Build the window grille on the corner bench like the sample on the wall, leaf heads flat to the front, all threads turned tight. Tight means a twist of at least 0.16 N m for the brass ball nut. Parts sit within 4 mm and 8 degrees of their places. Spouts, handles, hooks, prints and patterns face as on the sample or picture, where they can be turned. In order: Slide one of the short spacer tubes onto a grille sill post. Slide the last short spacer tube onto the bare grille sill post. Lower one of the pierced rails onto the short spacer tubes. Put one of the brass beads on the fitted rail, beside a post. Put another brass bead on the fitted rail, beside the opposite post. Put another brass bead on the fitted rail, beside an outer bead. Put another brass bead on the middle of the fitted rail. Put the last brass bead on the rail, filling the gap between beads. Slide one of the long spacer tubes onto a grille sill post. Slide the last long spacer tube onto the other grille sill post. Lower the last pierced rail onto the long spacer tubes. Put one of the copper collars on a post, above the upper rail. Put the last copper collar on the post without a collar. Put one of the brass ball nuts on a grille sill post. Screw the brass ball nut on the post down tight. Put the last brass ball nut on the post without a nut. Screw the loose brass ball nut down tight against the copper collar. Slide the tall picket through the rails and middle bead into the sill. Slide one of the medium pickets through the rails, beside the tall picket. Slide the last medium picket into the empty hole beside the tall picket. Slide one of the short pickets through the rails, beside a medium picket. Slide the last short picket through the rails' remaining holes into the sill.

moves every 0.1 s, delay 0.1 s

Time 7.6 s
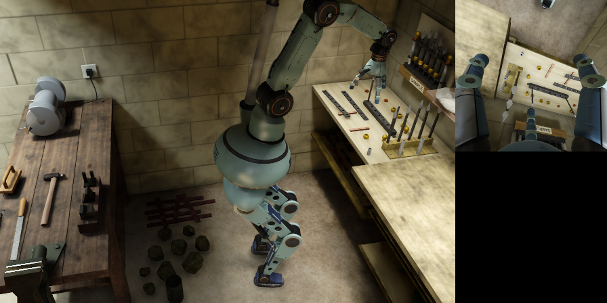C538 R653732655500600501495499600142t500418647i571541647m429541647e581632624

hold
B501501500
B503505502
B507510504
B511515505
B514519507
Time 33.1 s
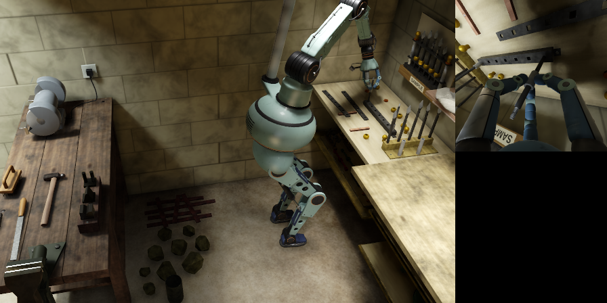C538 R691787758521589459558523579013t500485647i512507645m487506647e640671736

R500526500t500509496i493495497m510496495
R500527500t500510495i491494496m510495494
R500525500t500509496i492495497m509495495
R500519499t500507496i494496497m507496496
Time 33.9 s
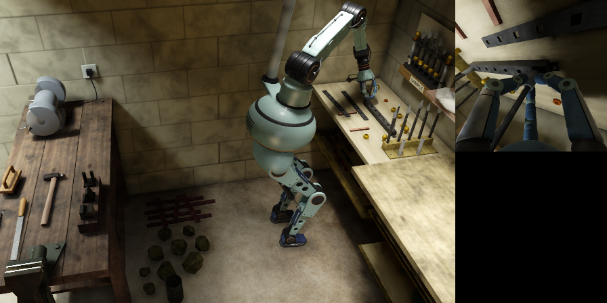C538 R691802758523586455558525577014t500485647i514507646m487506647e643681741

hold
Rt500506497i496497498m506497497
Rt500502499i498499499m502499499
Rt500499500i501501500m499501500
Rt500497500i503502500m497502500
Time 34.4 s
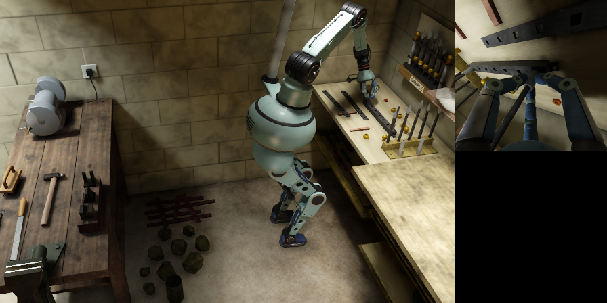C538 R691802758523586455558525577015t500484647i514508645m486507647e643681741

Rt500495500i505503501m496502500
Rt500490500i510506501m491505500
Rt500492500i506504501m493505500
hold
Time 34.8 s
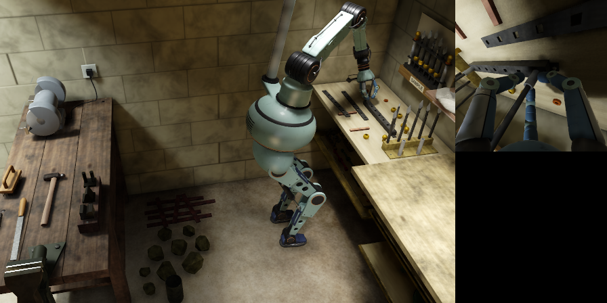C538 R691802758523586455558525577033t500475647i522512646m480511647e643681741

Rt500499500
hold
R500499500
R498495502
R497490505
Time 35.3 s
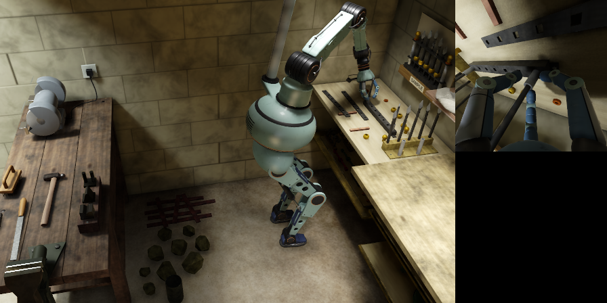C538 R691801758523586455558525577035t500474647i522513647m478513647e643681741

R495483509
R494479512
R496483510
R498489506
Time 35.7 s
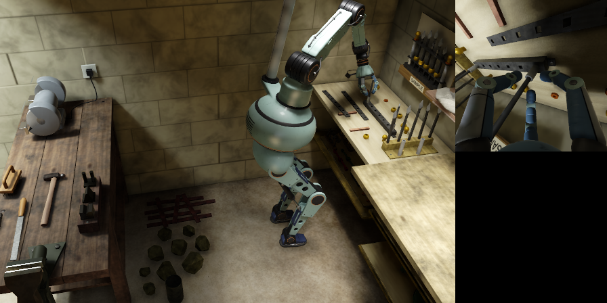C538 R689794762523586455558525578035t500474647i522513647m478513647e640677741

R499495502
hold
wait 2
Rt500497501i503501501m498502501
Rt500484504i514508504m486508504
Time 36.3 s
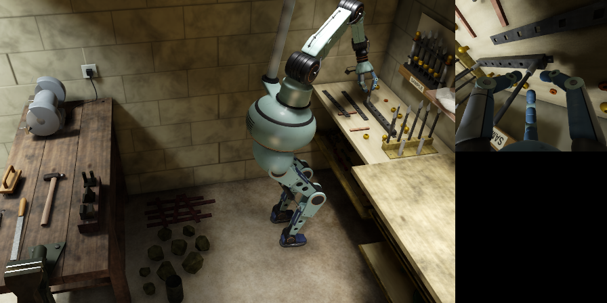C538 R689792763523586455558525577036t500474647i522513647m478513647e640676741

Rt500465504i532518504m469518504
Rt500456500i542524500m458524500
Rt500462496i536521496m464521496
Rt500477496
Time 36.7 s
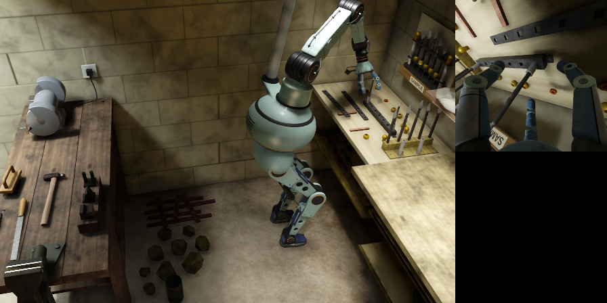C538 R689792763523586455558525577127t500429650i562536650m438536650e640676741

Rt500488497
hold
hold
Rt500500499
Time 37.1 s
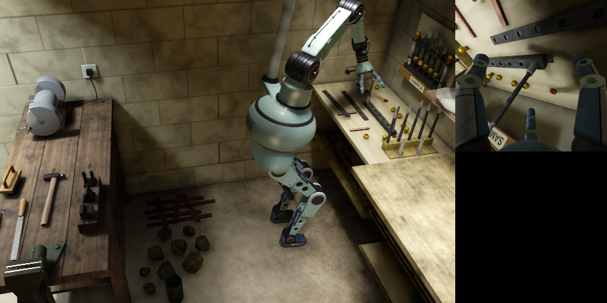C538 R689792763523586455558525577142t500417647i571541647m429541647e640676741

R499497502500501500500t500513500i490494500m510494500
R498493504502502500500
R495488507505505499500t500511500i491495499m509495499
R492484510508509499500t500507500i492495499m508495499
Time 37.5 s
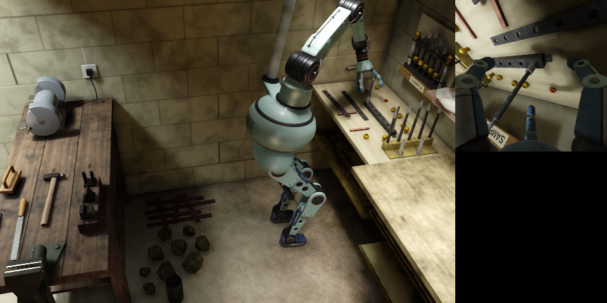C538 R688789765522588457561522576124t500430647i561535647m440535647e639674740

R488482513510511499500t500506500i491495500m509495500
R484482513511513499500t500505500i490494500m510494500
R478487510512514499500t500505500i490494500m510494500
R473494506512514500500t500506500i490494500m510494500
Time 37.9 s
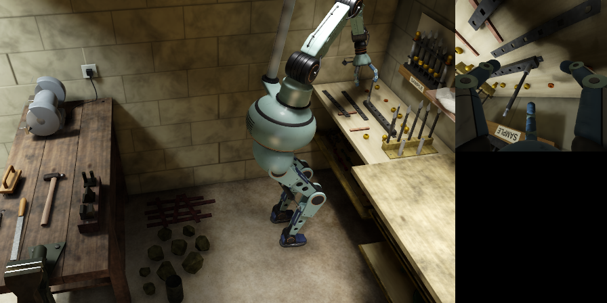C538 R681782770516593468575509566102t500437647i550529647m450529647e635665737

R473502498512515501500t500508500i490494500m510494500
R477511490512515502500t500508500i490494498m510494498
R486518485511515502500t500508500i490494494m510494494
R495522483511515502500t500508500i490494490m510494490
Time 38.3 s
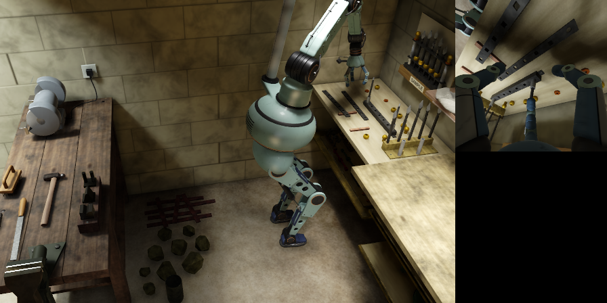C538 R671786768509598481588501548077t500447647i537521645m463521645e633659732

R503524482511515503500t500508499i494497493m506497493
R508525483510514504500t500511494i496498494m504498494
R511524485509513503500t500512491i497498495m503498495
R511521488507511503500t500512489
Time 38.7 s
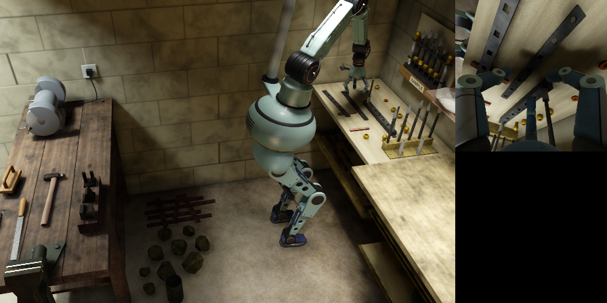C538 R673797761503600495596499528056t500460642i530517635m471517636e640662727

R509517491505508502500t500506494
R506512495503505501500t500502496
R503508497502503501500t500501498
Rt500501501i498499499m502499499
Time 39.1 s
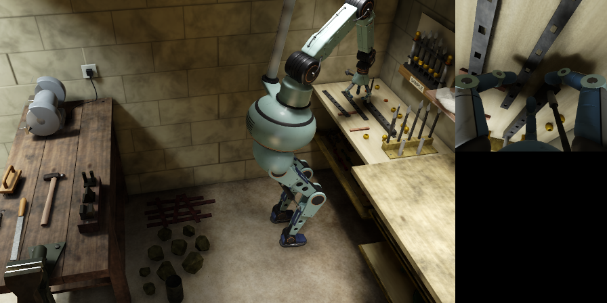C538 R676803758500600500598500519050t500466635i528516633m472516633e645666726

Rt500502502i495497498m505497498
Rt500500499i500501500m499500500
Rt500500498m498501501
R500503500i503502501
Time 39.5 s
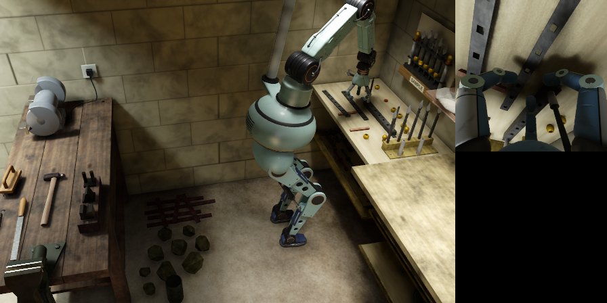C538 R676803758500600500598500519047t500467634i527516633m473515633e645666726

R500510500t500500499
R500519500
R499526500
R499525500
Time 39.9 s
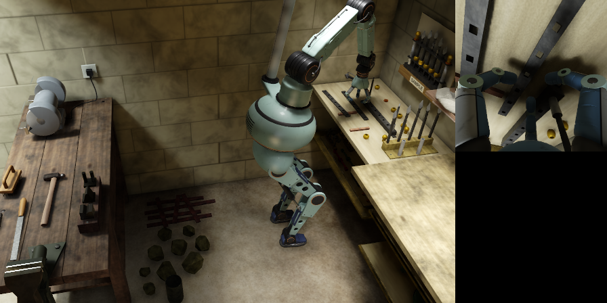C538 R676810758500600500598500519049t500467633i528516633m472516633e648671728

R500517500
R500510500
hold
R500501500500499500500
